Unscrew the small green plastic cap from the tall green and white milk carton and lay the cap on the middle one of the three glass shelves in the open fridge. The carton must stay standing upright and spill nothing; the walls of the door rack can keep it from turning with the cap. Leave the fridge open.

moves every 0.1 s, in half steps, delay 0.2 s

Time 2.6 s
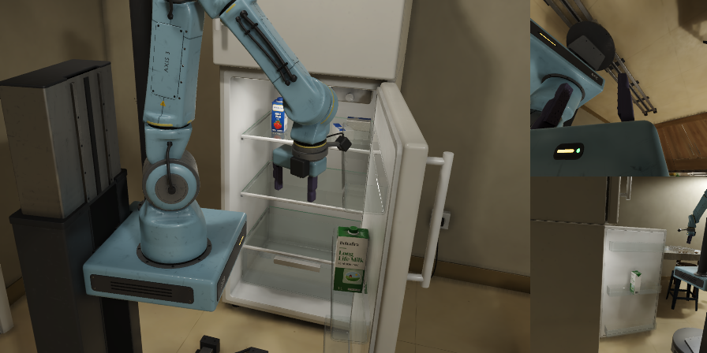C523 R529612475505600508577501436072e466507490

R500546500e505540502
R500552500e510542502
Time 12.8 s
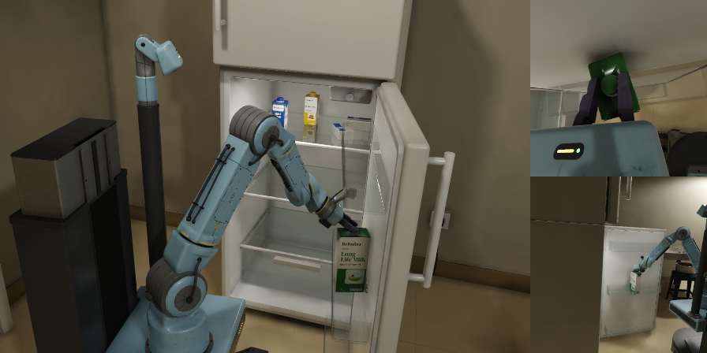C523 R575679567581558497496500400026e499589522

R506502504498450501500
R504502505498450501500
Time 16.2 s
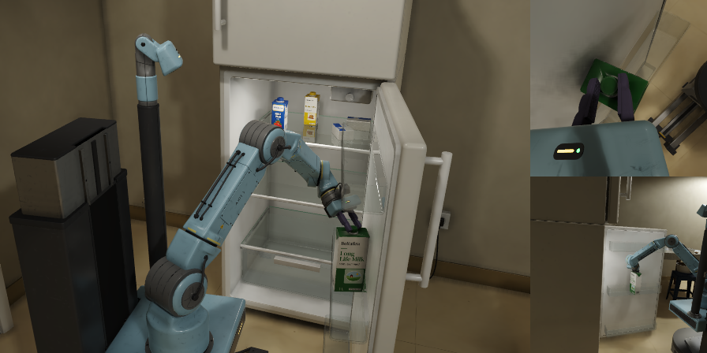C523 R571679567546559434417500444026e504605546

R500500500497498499500
R502500499497488499500e501492487
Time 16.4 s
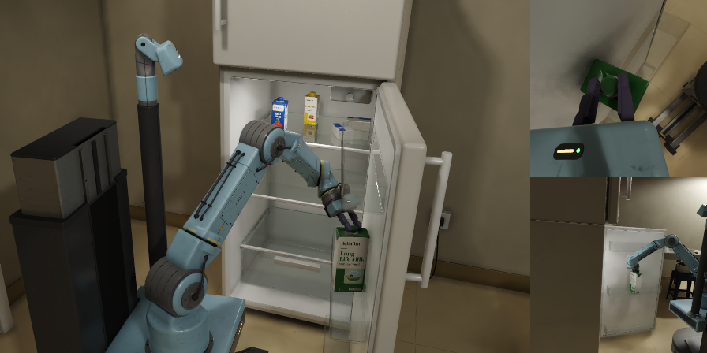C523 R571679567546559434417500444026e505605546

R506500498500474500500
R507500495500460500500
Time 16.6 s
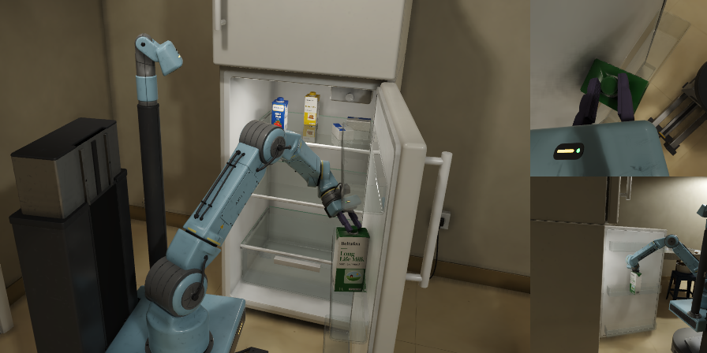C523 R571679567547559434418500442026e505604545

R507500497499450498500
R507500497499444498500
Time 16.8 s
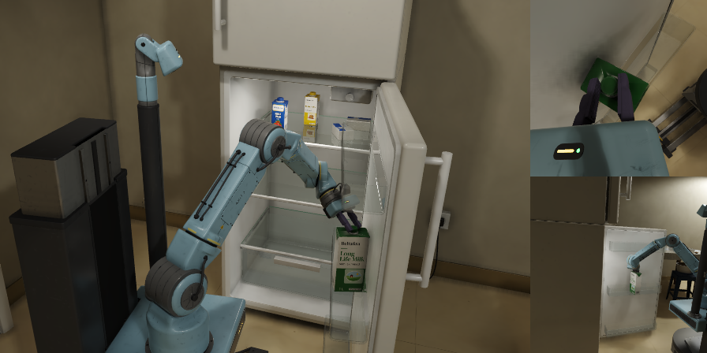C523 R572679567554559440426500433026e504601541

R508500499498444501500
R506500499498444501500
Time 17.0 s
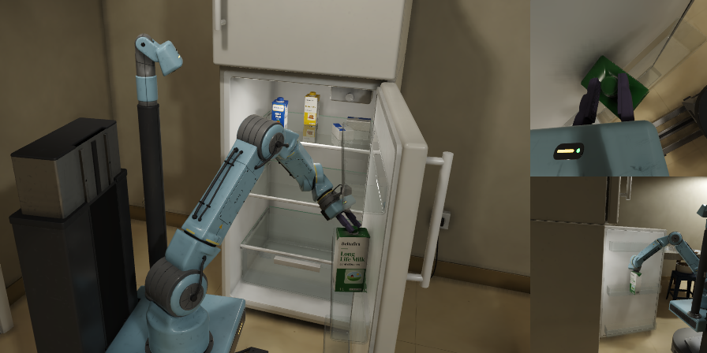C523 R573679567566559453441501419026e502596536

R506500499499444498500
R507500501499444498500e497476447
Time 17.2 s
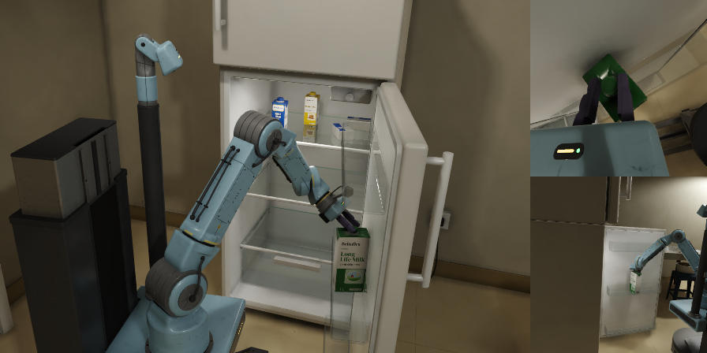C523 R574679567574559467459500409026e501593531

R507500501498444501500
R507500501498446501500
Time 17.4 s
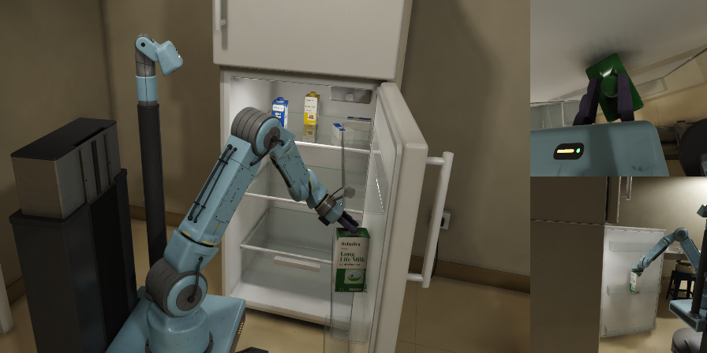C523 R574679567579558483479501402026e500590525

R506502504499448498500
R506502504498448501500
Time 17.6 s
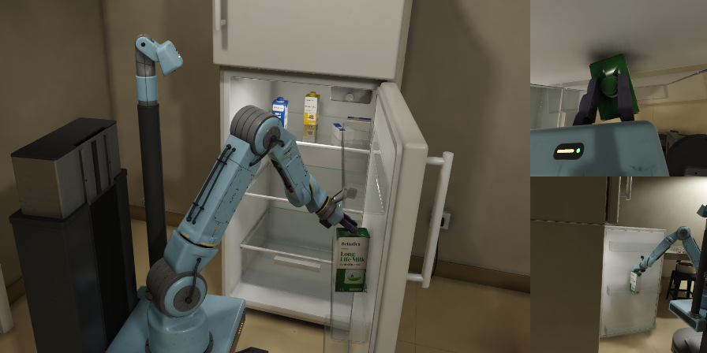C523 R575679567581559500500501400026e500588520

R504502505498450501500
R504502505497452499500
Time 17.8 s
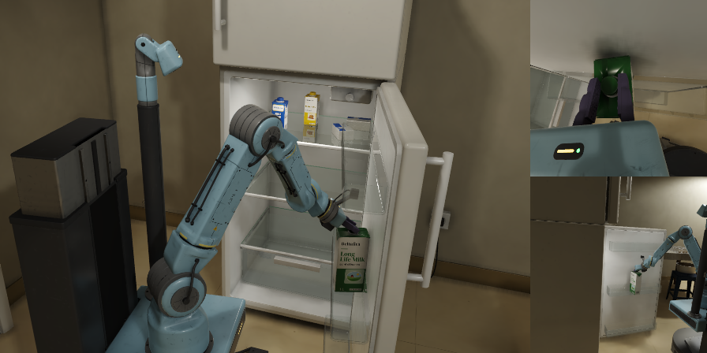C523 R576678568580558516519500402026e501587515

R504504505498450501500
R504504505498452501500
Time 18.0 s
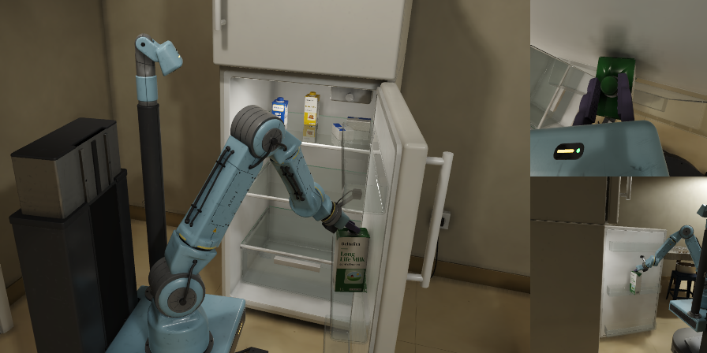C523 R576678568575558530537500407026e503587509

R504506505498458501500
R503506503498466501500
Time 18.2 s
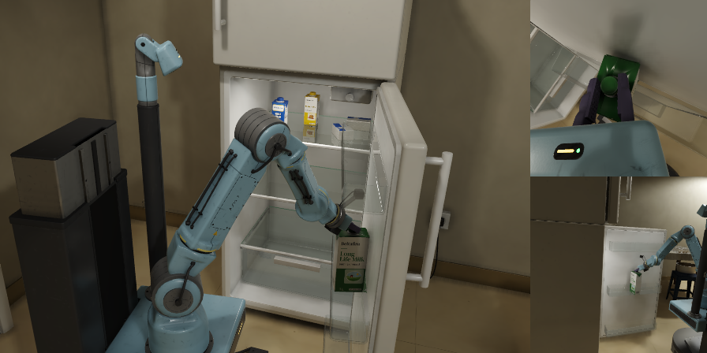C523 R576678569568559543553500415026e507588501

R503504501499482498500e527516460
R503504501499494498500
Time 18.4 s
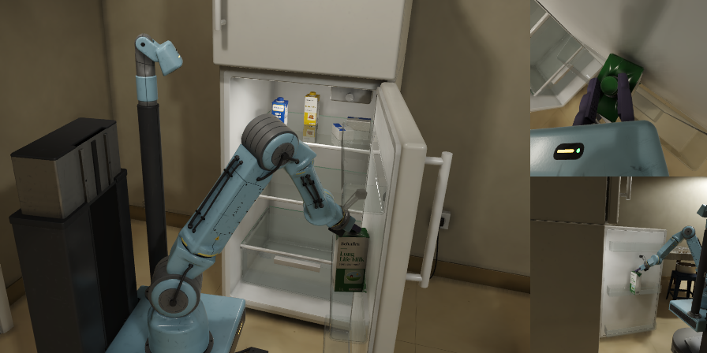C523 R576678569561559553565501424026e510590495

hold
hold
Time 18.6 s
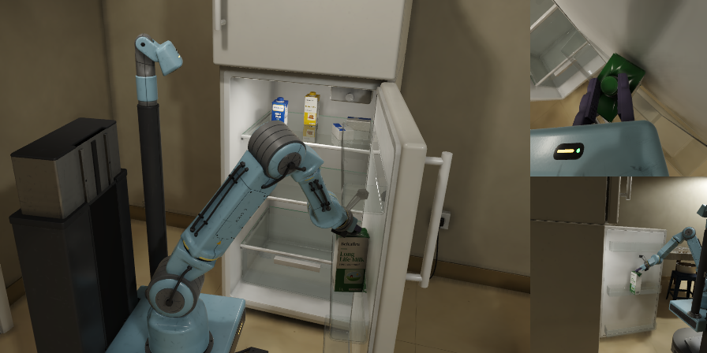C523 R576678569559558556569501427026e512591492

R502504499497500499512
hold
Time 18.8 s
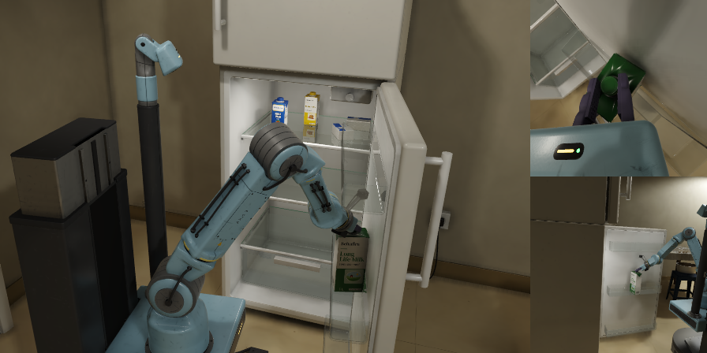C523 R576678569558558556569501428026e512591492

hold
hold
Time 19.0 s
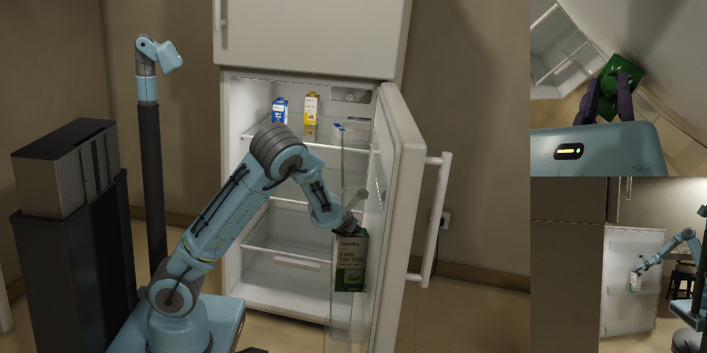C523 R577678569558559556569500428030e512591492

R502500499500504500500
R504500494500516500500
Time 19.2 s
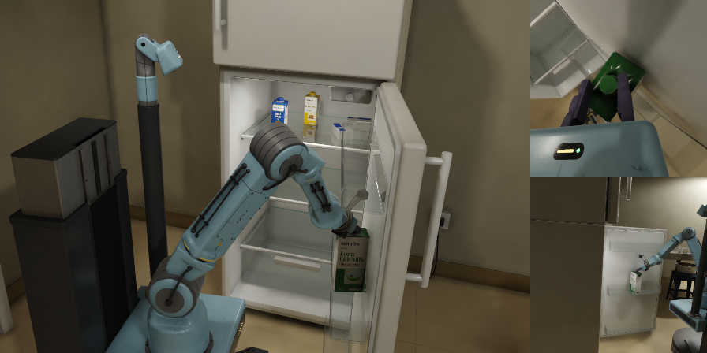C523 R577678569558559556569500428038e512591493

R504500490500530500500
R501498491502542499500
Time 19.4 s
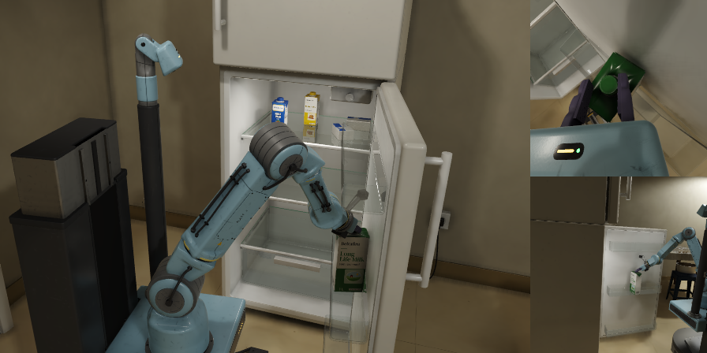C523 R577679569560559554567500426038e511590495

R496498491502548499500
R494498492499550498500
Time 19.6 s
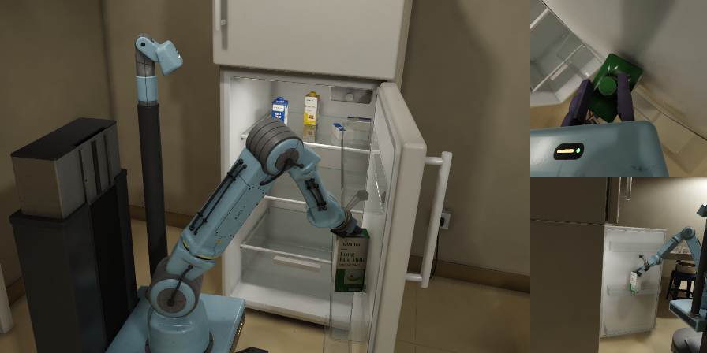C523 R577679568566559546557500418038e507588502

R494498492499550498500
R494498496500552500500
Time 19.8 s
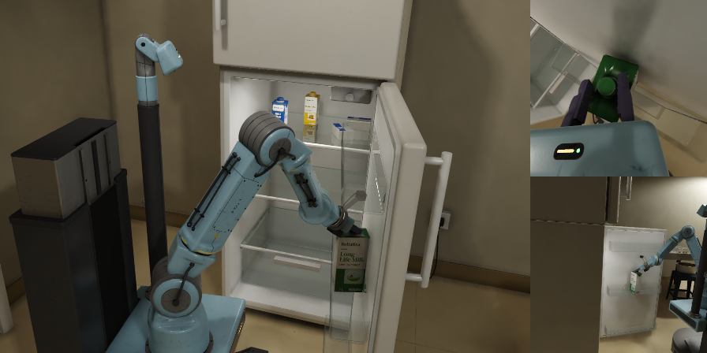C523 R577679567574559534542500409038e503587509

R494498496500554500500
R492500497500554500500
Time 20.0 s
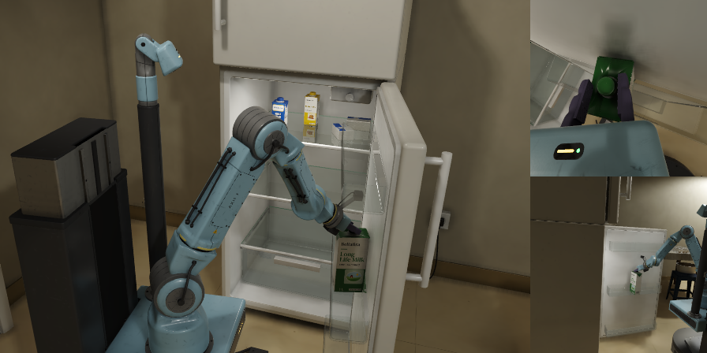C523 R576679566579558519524500403038e501587515

R491500495500554500500
R490500498500556500500
